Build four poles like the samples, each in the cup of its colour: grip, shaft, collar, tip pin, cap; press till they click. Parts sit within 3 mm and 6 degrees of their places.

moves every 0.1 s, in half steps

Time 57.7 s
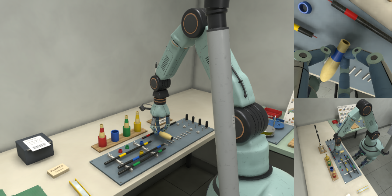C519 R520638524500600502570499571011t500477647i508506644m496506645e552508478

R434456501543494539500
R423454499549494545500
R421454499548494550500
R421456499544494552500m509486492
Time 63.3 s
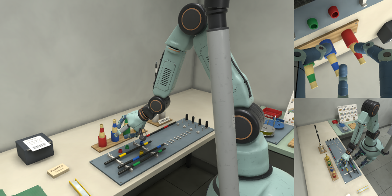C519 R476630500435570529424437483045t500469647i526515647m474515647e546506467

R504502481533450459500
R504502481530448460500
R504500481529446461500
R504500481528444463500
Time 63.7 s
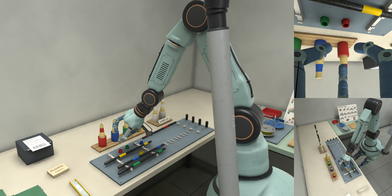C519 R477630496448582522426469441045t500469647i526515647m474515647e549503464

R504502481525442464500
R504500481523440467500
R504500481520438467500
R505500482519438469500
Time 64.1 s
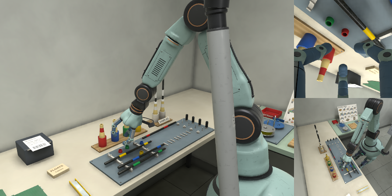C519 R478631491462591516456497410045t500469647i526515647m474515647e549503462

R504500481516436470500
R504500481513434470500
R504502483510434471500
R505502482508434471500
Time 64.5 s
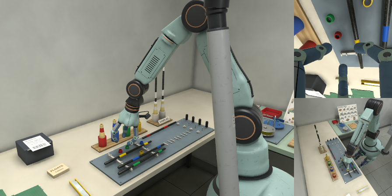C519 R480631487477597508505510401045t500469647i526515647m474515647e547504462

R505502482506432473500
R505504482502432475500
R506506485500434476500
R505508486499442480500
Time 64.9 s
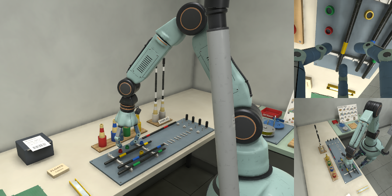C519 R481632483493600502554506416045t500469647i526515647m474515647e543506462

R503512488499452484500
R503522492498468489500
R499526497499484494500
R501518498499494497500
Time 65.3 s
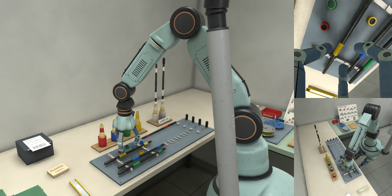C519 R482636482500600500571500429045t500469647i526515647m474515647e538509463

hold
hold
hold
R499514502t500505500i496497500m504497500
R499526502
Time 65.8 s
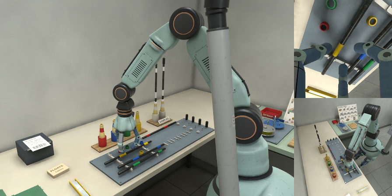C519 R482638482500600500571500429044t500470647i526515647m474515647e537510464

R497532501t500505500i496497500m504497500
R498530499t500505500i495498500m504498500
R500526500t500505500i495498500m504498500
R500518500t500504499i495497498m505497498
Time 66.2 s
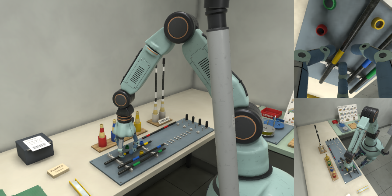C519 R482643482500600500571500429033t500476647i521512647m478512647e533513465

R500510500t500512495i485491493m515491493
Rt500504499i495497498m505497498
Rt500508497i490494496m510495496
Rt500495503i507504504m493504504
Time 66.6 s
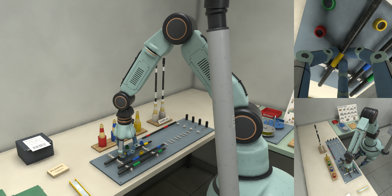C519 R482645482500600500571500429014t500483645i512507643m488507643e532514466

Rt500494502i508504504m492504504
Rt500493503i510505505m490505505
Rt500501501i501500502m499500502
Rt500505500i495497500m505497500
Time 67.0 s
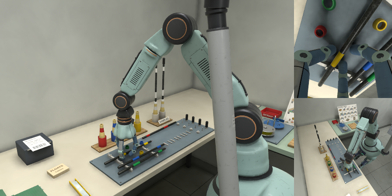C519 R482645482500600500571500429029t500478647i519511648m480511647e532514466

Rt500507499i493496499m507496499
Rt500507499i493496499m507496499
Rt500506499i494497499m506497499
Rt500500499i499499499m505497499
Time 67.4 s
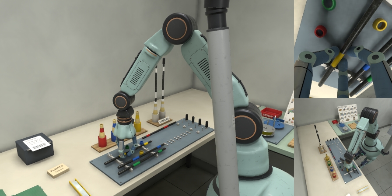C519 R482645482500600500571500429014t500484647i513508648m487508647e532514466

Rt500502499i497498498m503498498
Rt500506497i494495496m505496496
Rt500510496i490493495m508494495
Rt500511495i489493494m509493495
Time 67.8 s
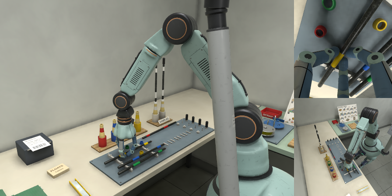C519 R482645482500600500571500429011t500484647i510507646m490507646e532514466

Rt500510496m509493495
hold
hold
R501482498498500499500
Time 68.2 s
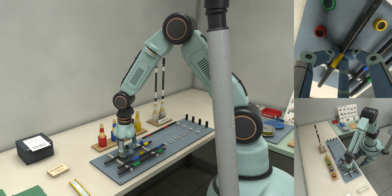C519 R482645482500600500571500429007t500485647i507507645m492506645e532514466

R503462499500500500500
R504454512510496500500
R507454529520490499500
R509452547530484499500
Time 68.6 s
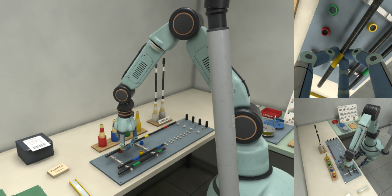C519 R483636485500600507573505432007t500485647i507507645m492506645e538509463

R510448560540478498500
R511446568548474497500
R513446574552472494500
R513446577553470493500
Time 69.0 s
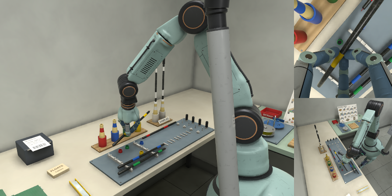C519 R485625500498592539584522451007t500485647i507507645m492506645e545504460

R515444578556470492500
R514440579560470490500
R514440582562470487500
R512438581562472484500
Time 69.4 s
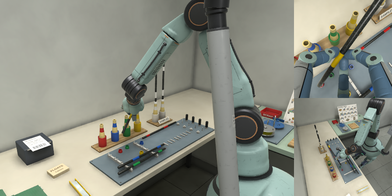C519 R489611518492569572594529483007t500485647i507507645m492506645e548502459

R514438579562472484500
R513440577565474483500
R514440575565476483500
R513448567559480485500
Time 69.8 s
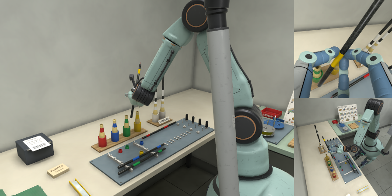C519 R491597536482532593598517513007t500485647i507507645m492506645e547504462

R511458558553484486500
R508472544544490489500
R506484533533492491500
R505502521521496495500
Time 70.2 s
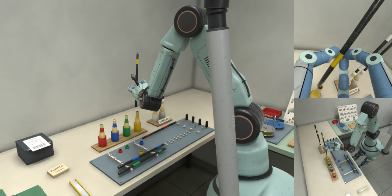C519 R493589546475503597597502525007t500485647i507507645m492506645e542508468

R503514509511498498500
R501512503
hold
hold
